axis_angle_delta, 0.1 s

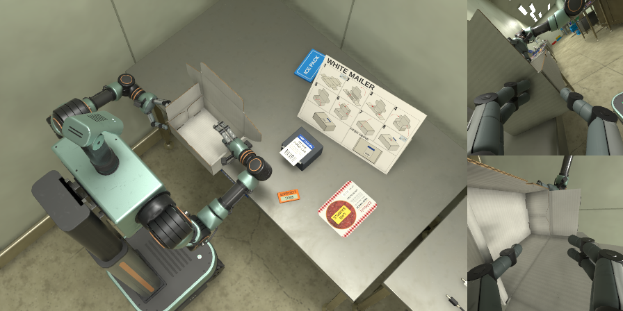R 459 10 951, 7 94 -34, 2 34 94, 72, tips 0 -45 146, 12 44 147, -12 44 147. L 368 234 871, 12 -99 -9, -75 -3 -67, 47, tips 0 33 145, 12 -31 146, -12 -32 147. Base. Camera -24 -678 2672, 24 32 -92, 74 -67 -4

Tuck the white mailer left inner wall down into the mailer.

right position: -0.1 0.3 -0.8; rotation: 0.97 0.23 0.10 2.1; gripper: 7.9; thumb: 0.0 -0.6 0.0; index: 0.0 0.0 0.0; middle: 0.0 0.0 0.0
left position: 0.3 -0.1 0.6; rotation: 0.21 -0.97 -0.14 10.4; gripper: 4.8; thumb: 0.0 0.0 0.0; index: 0.0 -0.2 0.0; middle: 0.0 0.1 0.1
base: 0.0 0.0 0.0
